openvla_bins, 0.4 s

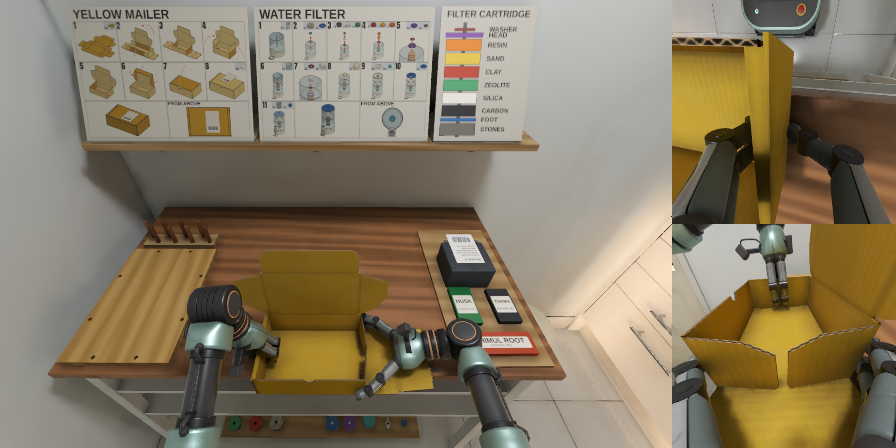R 49 294 683, -96 19 20, 2 -66 75, 126, tips 0 -88 137, 12 86 139, -12 82 142. L -167 305 691, 19 69 70, -98 14 14, 3, tips 0 10 143, 12 -11 144, -12 -11 144. Base. Head 0 41. Camera 1563, 0 -75 -66

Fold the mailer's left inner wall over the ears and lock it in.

128 128 128 128 128 128 255 128 128 128 128 128 128 128 128 128 127 124 126 129 128 128 0 128 128 128 128 128 128 128 128 128 128 128 128 128 128
